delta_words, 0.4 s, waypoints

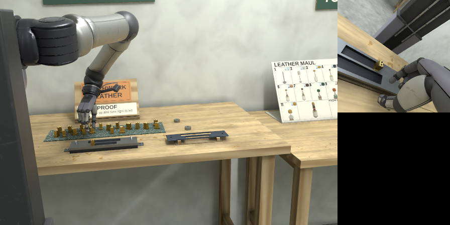R -291 373 1133, 1 100 -2, -27 -1 -96, 16, tips 13 20 104, 13 59 105, 5 36 62, -8 34 55. Base. Camera 435, -1 28 96, 100 3 0

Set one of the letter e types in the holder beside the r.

R left 22 down 1 away 95 tipaway 1 cw 38 close 1t500500500i500500500m500500500r500500500
